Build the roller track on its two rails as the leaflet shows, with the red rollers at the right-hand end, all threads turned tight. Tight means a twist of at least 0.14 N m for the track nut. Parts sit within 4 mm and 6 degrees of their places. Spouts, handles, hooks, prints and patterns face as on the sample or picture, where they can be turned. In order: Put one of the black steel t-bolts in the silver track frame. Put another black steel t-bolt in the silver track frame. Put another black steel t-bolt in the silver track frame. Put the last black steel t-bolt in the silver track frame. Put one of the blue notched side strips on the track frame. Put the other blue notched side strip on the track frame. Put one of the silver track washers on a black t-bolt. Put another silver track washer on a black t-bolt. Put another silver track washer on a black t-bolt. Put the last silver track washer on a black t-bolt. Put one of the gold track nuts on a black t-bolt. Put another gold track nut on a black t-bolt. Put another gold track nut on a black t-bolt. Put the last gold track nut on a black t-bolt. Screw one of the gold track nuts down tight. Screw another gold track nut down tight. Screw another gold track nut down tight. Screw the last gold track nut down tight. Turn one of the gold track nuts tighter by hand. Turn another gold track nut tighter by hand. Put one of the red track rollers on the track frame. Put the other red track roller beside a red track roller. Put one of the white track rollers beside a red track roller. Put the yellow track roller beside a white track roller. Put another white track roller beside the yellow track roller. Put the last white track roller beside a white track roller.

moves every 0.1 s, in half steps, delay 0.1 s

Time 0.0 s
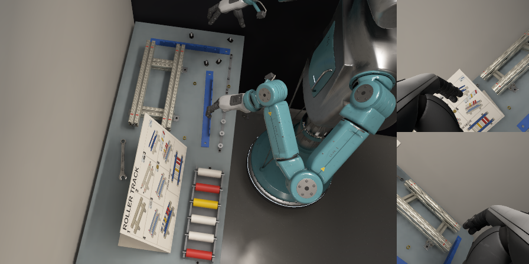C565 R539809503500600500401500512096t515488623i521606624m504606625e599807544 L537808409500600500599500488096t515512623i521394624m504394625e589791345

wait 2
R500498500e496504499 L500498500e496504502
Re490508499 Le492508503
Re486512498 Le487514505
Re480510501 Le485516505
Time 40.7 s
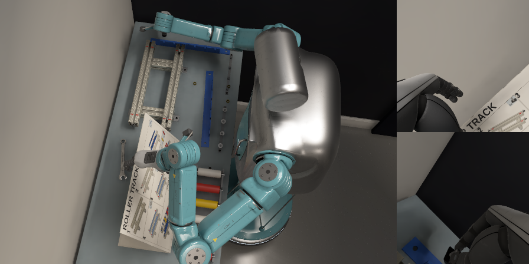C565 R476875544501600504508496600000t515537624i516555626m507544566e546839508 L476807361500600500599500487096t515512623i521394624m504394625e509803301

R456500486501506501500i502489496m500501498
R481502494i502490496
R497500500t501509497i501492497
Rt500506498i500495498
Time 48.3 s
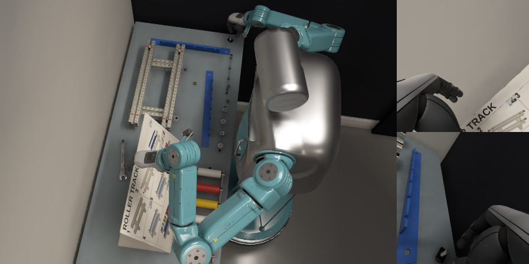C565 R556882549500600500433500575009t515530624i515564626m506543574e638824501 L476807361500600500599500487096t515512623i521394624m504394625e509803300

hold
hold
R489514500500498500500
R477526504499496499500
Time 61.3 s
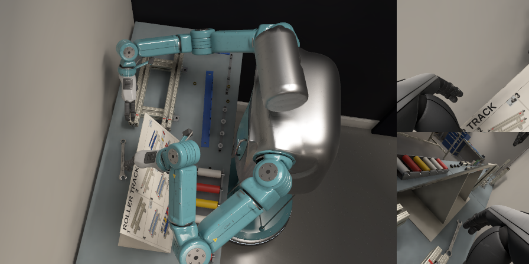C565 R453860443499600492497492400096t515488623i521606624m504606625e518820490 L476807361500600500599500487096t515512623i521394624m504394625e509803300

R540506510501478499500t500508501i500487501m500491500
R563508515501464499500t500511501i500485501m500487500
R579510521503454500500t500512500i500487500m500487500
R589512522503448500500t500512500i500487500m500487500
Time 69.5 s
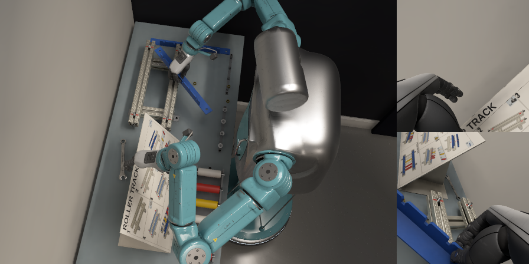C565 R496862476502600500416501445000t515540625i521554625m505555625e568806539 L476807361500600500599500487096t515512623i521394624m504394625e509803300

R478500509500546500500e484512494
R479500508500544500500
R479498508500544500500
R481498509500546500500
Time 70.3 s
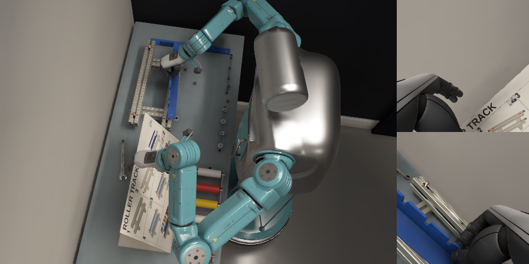C565 R488862479502600499400502508000t516540625i521554626m505555625e561814534 L476807361500600500599500487096t515512623i521394624m504394625e509803301

R496514502500508500500
hold
hold
hold
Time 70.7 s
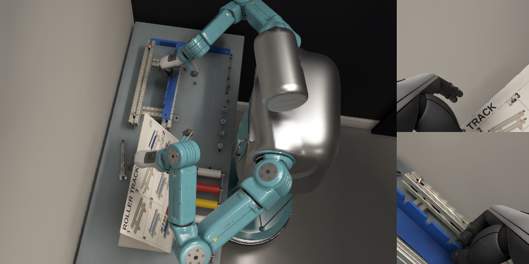C565 R487865480502600499401502513000t516540625i521554626m505555625e559817533 L476807361500600500599500487096t515512623i521394624m504394625e509803301

R500504500501498499500
R497508500500498497500
R497512500498498496500
R500510500500498494500
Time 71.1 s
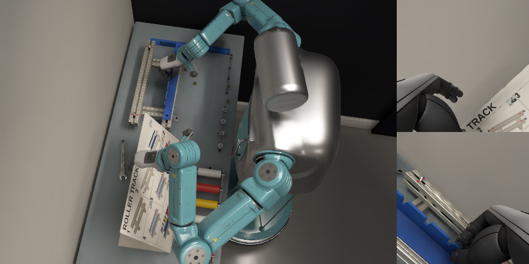C565 R487866480503600499401503512000t516540625i521554626m505555625e559817532 L476807361500600500599500487096t515512623i521394624m504394625e509803301

R500508500
R499502499500500500500
R500502500
R500502500
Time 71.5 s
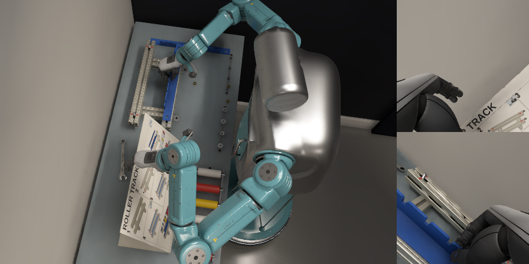C565 R487868480505600499401505512000t516540625i521554626m505555625e558818532 L476807361500600500599500487096t515512623i521394624m504394625e509803300

R500504500
R500504500
hold
R501502501
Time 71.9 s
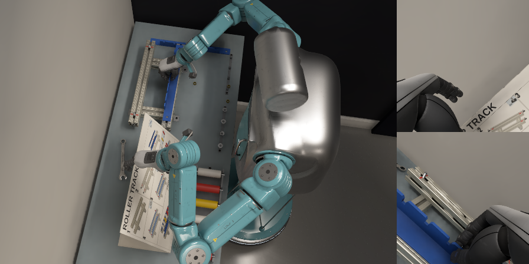C565 R487869480505600499401505512000t516540625i521554626m505555625e559818532 L476807361500600500599500487096t515512623i521394624m504394625e509803300

R500502500
hold
hold
hold
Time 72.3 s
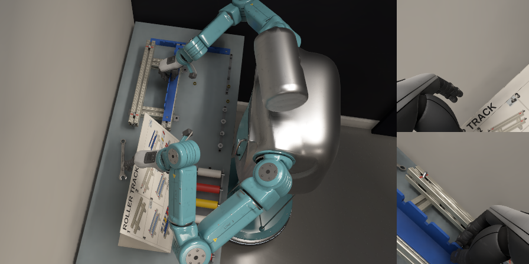C565 R487869480505600499401505512000t516540625i521554626m505555625e559819532 L476807361500600500599500487096t515512623i521394624m504394625e509803300

R500504500
R500510500
R501512499
R501512499
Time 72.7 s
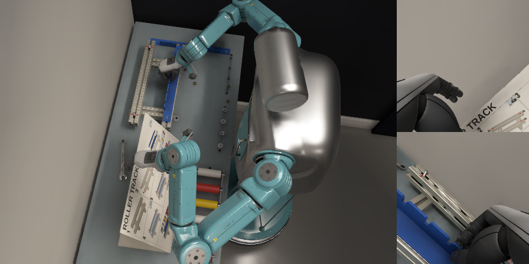C565 R487871480505600499401505512000t516540625i521554626m505555625e559819532 L476807361500600500599500487096t515512623i521394624m504394625e509803300

hold
hold
R500498500t503514495
hold
R500500500t502511497i500494498m500497499
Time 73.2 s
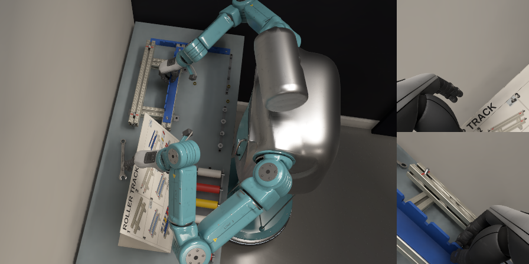C565 R487872480505600499401505512000t516540625i521554626m505555625e559820531 L476807361500600500599500487096t515512623i521394624m504394625e509803300

Rt500504499i500498499m500499500
Rt500499500i500501500m500501500
Rt500499500m500501500
Rt500498500i500502500m500502500
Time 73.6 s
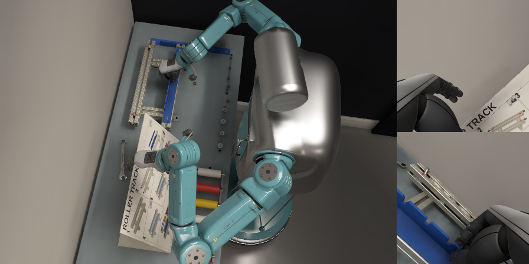C565 R487872480505600499401505512002t516539625i521556626m505556626e559820531 L476807361500600500599500487096t515512623i521394624m504394625e509803300

Rt500498500i500502500m500503500
Rt500494500i500505500m500506500
Rt500490500i500509500m500509500
hold
hold
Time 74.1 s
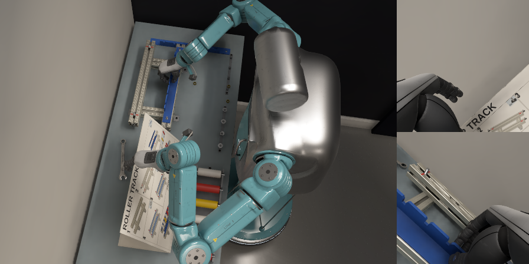C565 R487872480505600499401505512014t516533625i521561626m505562626e559820531 L476807361500600500599500487096t515512623i521394624m504394625e509803300

hold
hold
hold
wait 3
R500476500
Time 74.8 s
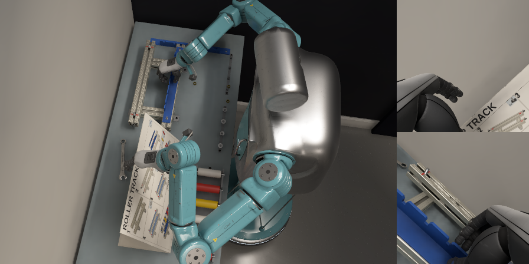C565 R487872480505600499401505512023t516528625i521566626m505566626e559820531 L476807361500600500599500487096t515512623i521394624m504394625e509803300

R502452504500504500500
R509448525499520501500
R519460547497538503500
R524478563497548503500e529474519
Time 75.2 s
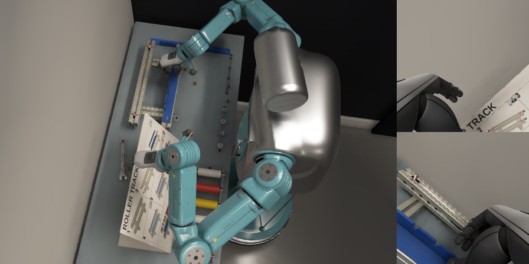C565 R488863483504600498402504522023t516528625i521566626m505566626e559817533 L476807361500600500599500487096t515512623i521394624m504394625e509803300

R527492568497554503500e530474517
R527498568497556503500
R527500568497556503500
R527502568497554503500
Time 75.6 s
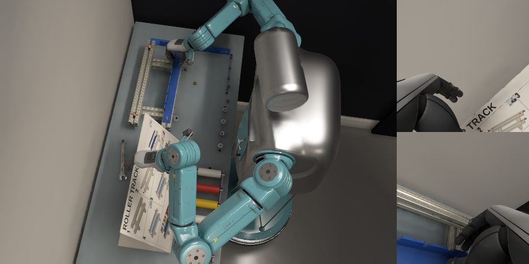C565 R493861498500600494418503558023t516528625i521566626m505566626e566811537 L476807361500600500599500487096t515512623i521394624m504394625e509803300

R527502568499554504500
R528510567499554504500
R528516567500556506500
R527522568500556506500
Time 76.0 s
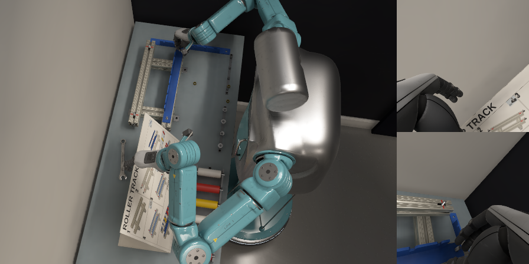C565 R499863512494600494448502585023t516528625i521566626m505566626e572808539 L476807361500600500599500487096t515512623i521394624m504394625e509803300

R525526567500554506500
R526530566502554504500
R526534563502554504500
R522544556502548504500
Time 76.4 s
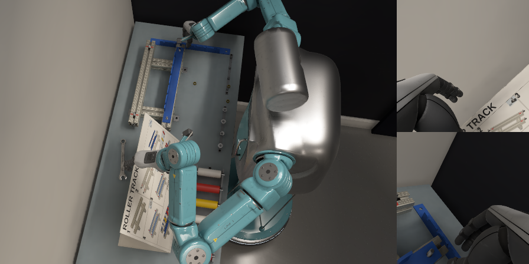C565 R503868525489599497481501598023t516528625i521566626m505566626e575807540 L476807361500600500599500487096t515512623i521394624m504394625e509803300

R520552546502538504500
R514552532501526501500e494516495
R508544521501516501500
R503526508
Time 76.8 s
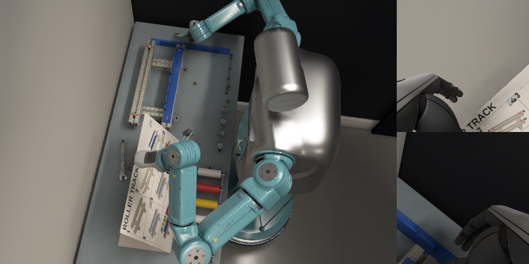C565 R507879536486599501511500599023t516528625i521566626m505566626e575810539 L476807361500600500599500487096t515512623i521394624m504394625e509803300

hold
R500500500
hold
R497502500
R497514500
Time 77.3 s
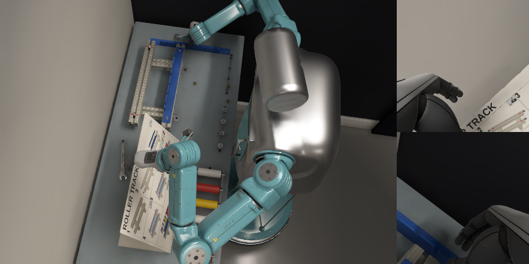C565 R508881536486599502513500599023t516528625i521566626m505566626e575812538 L476807361500600500599500487096t515512623i521394624m504394625e509803300

R496528502
R496534502
R496532502
R496528502
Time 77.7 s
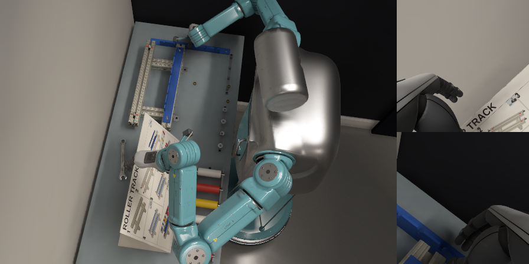C565 R507886537486599502513500599023t516528625i521566626m505566626e574815537 L476807361500600500599500487096t515512623i521394624m504394625e509803300

R497526500
R499516499
hold
hold
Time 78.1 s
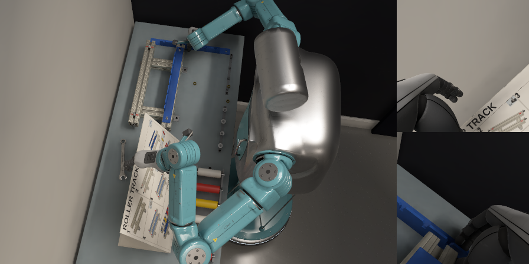C565 R506891537486599502513500599023t516528625i521566626m505566626e573818536 L476807361500600500599500487096t515512623i521394624m504394625e509803300

Rt500506499i500496499m500496499
Rt500508500i500494500m500494500
hold
Rt499505500i500495500m500495500
Rt499506500i500494500m500494500
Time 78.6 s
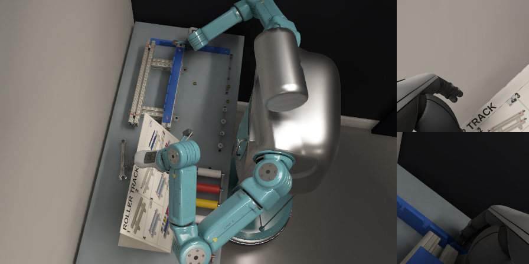C565 R506891537486599502513500599012t516534625i521561626m505561626e573818536 L476807361500600500599500487096t515512623i521394624m504394625e509803300

Rt500506500i500494500m499494500
Rt500506500i500494500m499494500
Rt500503499
Rt501507497i499496498m500498498
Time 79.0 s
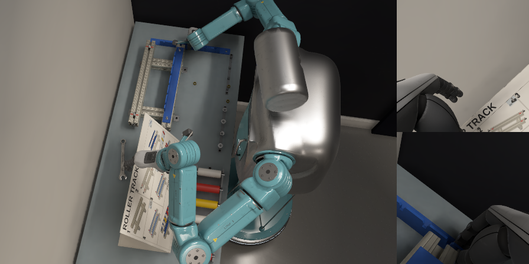C565 R506891537486599502513500599001t515539625i521555626m504555626e573818536 L476807361500600500599500487096t515512623i521394624m504394625e509803300

Rt501513495i499493496m501497497
R500498500t502517494i499492496m501496497
R500488500t502515495
R500476500
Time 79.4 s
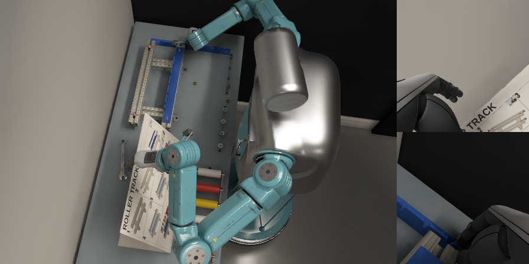C565 R506891537486599502512500599000t515540624i521555625m504555625e573818536 L476807361500600500599500487096t515512623i521394624m504394625e509803300

R499466501i499491497
R499464501t501513495
R500476500
hold
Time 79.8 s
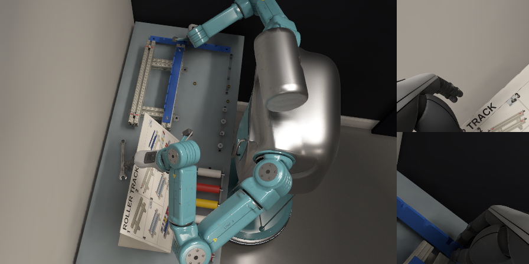C565 R506885537486599502513500599000t515541624i521555626m504555625e574815537 L476807361500600500599500487096t515512623i521394624m504394625e509803300

hold
hold
R497474497501498499500
R494448492501492499500
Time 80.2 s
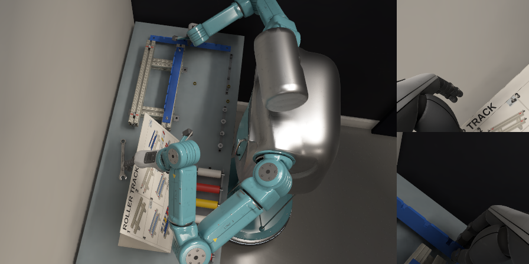C565 R506884537486599502513500599000t515541624i520555626m504555625e574814537 L476807361500600500599500487096t515512623i521394624m504394625e509803300

R487424485501486499500
R481410477501480499500
R472412466503472500500
R463424457503464500500
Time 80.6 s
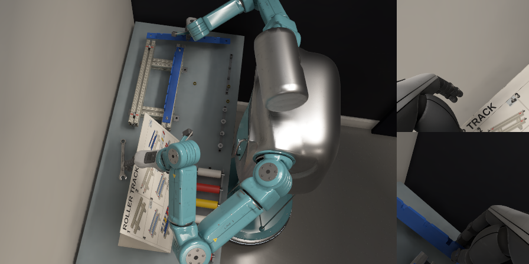C565 R504870534487599502503499600000t515541624i520555626m504555625e574809539 L476807361500600500599500487096t515512623i521394624m504394625e509803300

R460444452503460500500
R459462451504458501500e482496499
R459480451503458503500
R457492452503458503500
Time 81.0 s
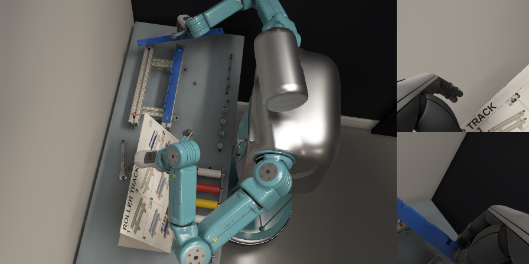C565 R495857524486599500475496597000t515541624i520555626m504555625e570808539 L476807361500600500599500487096t515512623i521394624m504394625e509803300

R457500452503456503500
R459500451503456503500
R459500451503458503500
R459500451503458503500
